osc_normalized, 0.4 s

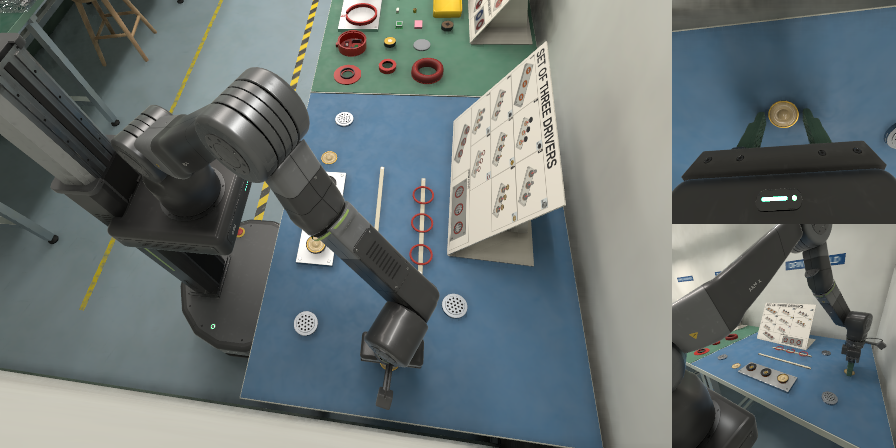R 570 -322 18, 0 0 -100, -100 0 0, 53. Base. Camera 551 -449 840, -14 46 -88, 99 13 -9

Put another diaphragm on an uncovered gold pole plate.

[0.000, 0.003, -0.014, 0.000, 0.000, 0.000, 0.09, 0.000, 0.000, 0.000]
